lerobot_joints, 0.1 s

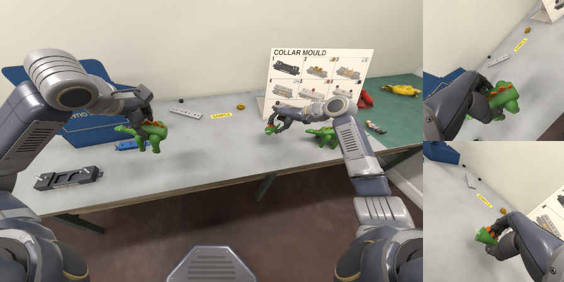R joints 54 59 -53 75 78 -73 -26, 592 -272 866, 7 23 -97, 83 53 19, 17, tips 14 28 125, 24 62 126, 6 58 125, -10 43 56, -22 42 51. L joints 55 85 -55 117 72 -100 49, 443 195 1006, 0 -3 -100, -100 7 0, 23, tips 15 -20 124, 15 -72 125, 6 -46 62, -10 -43 56, -22 -42 51. Torso joints 468. Base. Head 0 49. Camera 112 0 1326, 66 0 -75, 0 -100 0
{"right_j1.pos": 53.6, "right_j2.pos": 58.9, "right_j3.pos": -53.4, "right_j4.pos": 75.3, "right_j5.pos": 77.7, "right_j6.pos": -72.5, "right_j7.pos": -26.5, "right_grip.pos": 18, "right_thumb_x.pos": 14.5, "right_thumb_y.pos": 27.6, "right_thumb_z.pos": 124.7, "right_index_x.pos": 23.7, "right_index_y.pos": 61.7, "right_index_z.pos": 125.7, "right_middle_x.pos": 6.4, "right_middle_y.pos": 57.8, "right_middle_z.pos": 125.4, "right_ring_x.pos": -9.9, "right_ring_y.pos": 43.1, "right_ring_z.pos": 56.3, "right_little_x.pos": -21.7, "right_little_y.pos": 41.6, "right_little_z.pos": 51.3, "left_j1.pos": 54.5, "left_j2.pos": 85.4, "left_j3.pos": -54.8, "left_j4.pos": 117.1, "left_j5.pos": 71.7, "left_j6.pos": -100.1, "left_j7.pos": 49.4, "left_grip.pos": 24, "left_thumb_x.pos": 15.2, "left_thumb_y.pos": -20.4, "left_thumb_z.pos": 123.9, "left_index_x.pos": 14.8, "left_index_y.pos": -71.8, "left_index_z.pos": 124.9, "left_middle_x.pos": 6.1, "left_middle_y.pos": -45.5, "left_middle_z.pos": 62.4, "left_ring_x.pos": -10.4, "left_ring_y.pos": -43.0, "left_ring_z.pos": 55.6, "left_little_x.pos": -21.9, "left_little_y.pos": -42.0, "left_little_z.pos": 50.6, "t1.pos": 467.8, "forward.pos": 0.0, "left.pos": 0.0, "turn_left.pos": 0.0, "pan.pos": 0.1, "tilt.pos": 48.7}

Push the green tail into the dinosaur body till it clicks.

{"right_j1.pos": 55.2, "right_j2.pos": 53.9, "right_j3.pos": -54.2, "right_j4.pos": 85.9, "right_j5.pos": 71.8, "right_j6.pos": -66.2, "right_j7.pos": -19.4, "right_grip.pos": 2, "right_thumb_x.pos": 15.7, "right_thumb_y.pos": 37.7, "right_thumb_z.pos": 122.5, "right_index_x.pos": 22.9, "right_index_y.pos": 56.8, "right_index_z.pos": 124.6, "right_middle_x.pos": 6.4, "right_middle_y.pos": 53.8, "right_middle_z.pos": 123.3, "right_ring_x.pos": -10.1, "right_ring_y.pos": 42.5, "right_ring_z.pos": 56.5, "right_little_x.pos": -21.0, "right_little_y.pos": 40.8, "right_little_z.pos": 52.0, "left_j1.pos": 45.3, "left_j2.pos": 90.5, "left_j3.pos": -62.2, "left_j4.pos": 110.6, "left_j5.pos": 70.7, "left_j6.pos": -98.2, "left_j7.pos": 60.8, "left_grip.pos": 8, "left_thumb_x.pos": 19.3, "left_thumb_y.pos": -60.4, "left_thumb_z.pos": 108.0, "left_index_x.pos": 22.6, "left_index_y.pos": -28.2, "left_index_z.pos": 104.3, "left_middle_x.pos": 6.1, "left_middle_y.pos": -45.5, "left_middle_z.pos": 62.4, "left_ring_x.pos": -10.7, "left_ring_y.pos": -42.5, "left_ring_z.pos": 55.9, "left_little_x.pos": -21.5, "left_little_y.pos": -42.0, "left_little_z.pos": 50.6, "t1.pos": 467.5, "forward.pos": -0.1, "left.pos": 0.0, "turn_left.pos": 0.0, "pan.pos": 0.2, "tilt.pos": 48.7}
